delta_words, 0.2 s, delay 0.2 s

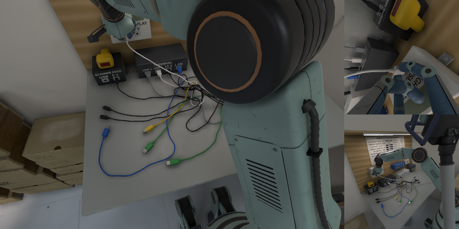R -171 335 562, -10 81 58, -20 -59 78, 22, tips 0 29 102, 11 -4 142, -17 1 145. Base. Head -15 56. Camera 1371, 0 83 56, 100 0 0

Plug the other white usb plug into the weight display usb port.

R left 2 down 1 away 5 tipaway 0 close 15t500500500i484505494m522497489 B500500500
